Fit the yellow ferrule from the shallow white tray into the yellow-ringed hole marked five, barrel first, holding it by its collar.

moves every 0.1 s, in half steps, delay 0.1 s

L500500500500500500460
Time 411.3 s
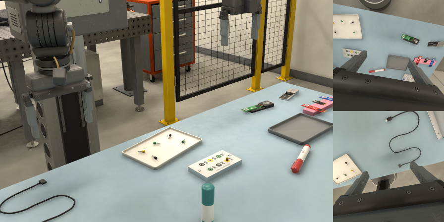C524 R441593439500600500419500442110e383506442 L551569524500600500581500558110e555483583

L490506495500508500460
L476518486500522500460
L453534470501544502460
L431550457499564503460
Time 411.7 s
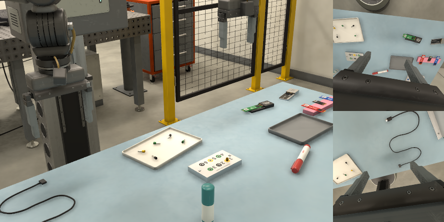C524 R441593439500600500419500442110e383506442 L546573521499600500590500544076e554484578

L412562447499578503460e476524424
L404566442499586503460e466522412
L401566440500590504465e457526407
L401566440498590505500e452532409
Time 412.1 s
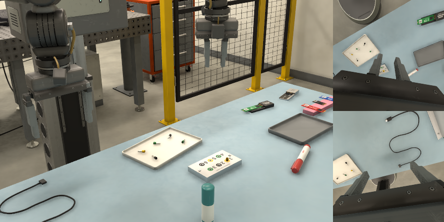C524 R441593439500600500418500442110e383506442 L529585510498600501600502492025e550488565

L401566440496590506500e446536411
L401566440495590504500
L402566442495588504500
L402568442495588504500
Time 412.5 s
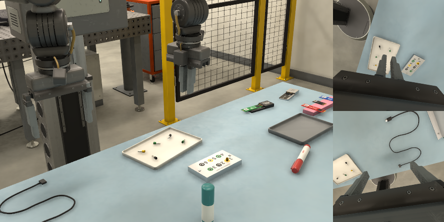C524 R441593439500600500419500442110e383506442 L506601496495600502568505427012e535498542

L404572442493590505500e416546422
L406574443493588505500e417556430
L417572449493582505500e431572445
L429570458493574505500e444576459
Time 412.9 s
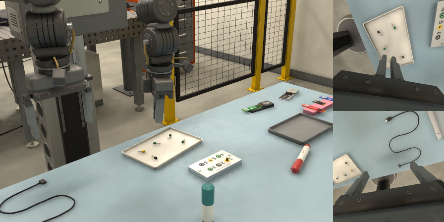C524 R441593439500600500418500442110e383506442 L488614486493600502518504402012e521506530

L450558469494556502500e455564472
L470542481496538501500e473552484
L486524490496520501500
L497510497498508501500
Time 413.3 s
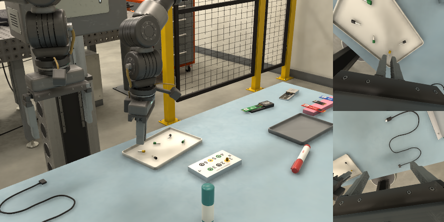C524 R441593439500600500419500442110e383506442 L478626480491600502480501402012e511521523

hold
hold
L503500501
L508508499
L514516497
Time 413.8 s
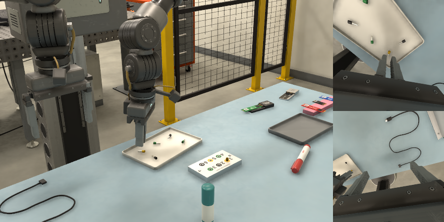C524 R441593439500600500419500442110e383506442 L479626480491600502479500402012e511522523

L516522498e507526502
L515524499e510536505
L508524499
L504518500
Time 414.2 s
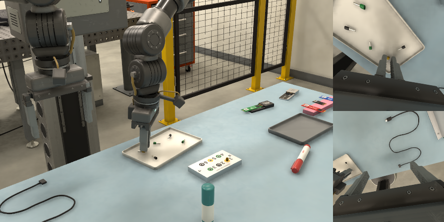C524 R441593439500600500418500442110e383506442 L482631479491600502479500402012e512528524

L500508500
hold
hold
hold
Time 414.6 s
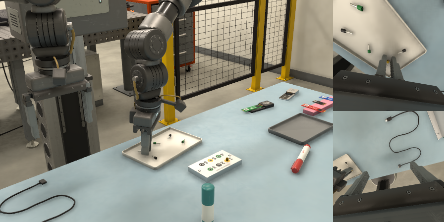C524 R441593439500600500419500442110e383506442 L482632479491600502479500402012e512528524

L500500500
L500496500
hold
L500500500
L500502500500500500495
